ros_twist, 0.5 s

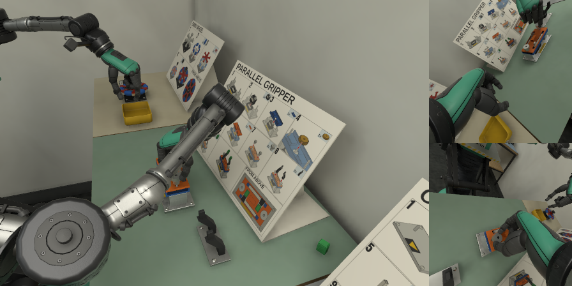R 490 -61 918, -1 1 -100, -71 70 1, 10, tips 15 30 124, 16 64 125, 6 45 63, -10 42 56, -22 42 51. L 416 263 982, 1 0 -100, -87 49 -1, 20, tips 15 -22 124, 15 -71 125, 6 -43 74, -9 -40 66, -21 -39 59. Base. Camera 406 -577 1342, 27 79 -55, 95 -31 2

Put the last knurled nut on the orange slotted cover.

right_twist: {linear: {x: 0.001, y: 0.000, z: -0.014}, angular: {x: 0.00, y: 0.00, z: 0.00}}
right_gripper: {position: 0.011}
right_thumb: {thumb_x: -0.002, thumb_y: -0.028, thumb_z: 0.007}
right_index: {index_x: -0.004, index_y: 0.025, index_z: 0.007}
right_middle: {middle_x: 0.000, middle_y: 0.000, middle_z: 0.000}
right_ring: {ring_x: 0.000, ring_y: 0.000, ring_z: 0.000}
right_little: {little_x: 0.000, little_y: 0.000, little_z: 0.000}
left_twist: {linear: {x: 0.000, y: 0.000, z: 0.000}, angular: {x: 0.00, y: 0.00, z: 0.00}}
left_gripper: {position: 0.019}
left_thumb: {thumb_x: 0.000, thumb_y: 0.000, thumb_z: 0.000}
left_index: {index_x: 0.000, index_y: 0.000, index_z: 0.000}
left_middle: {middle_x: 0.000, middle_y: 0.000, middle_z: 0.000}
left_ring: {ring_x: 0.000, ring_y: 0.000, ring_z: 0.000}
left_little: {little_x: 0.000, little_y: 0.000, little_z: 0.000}
cmd_vel: {linear: {x: 0.000, y: 0.000}, angular: {z: 0.000}}
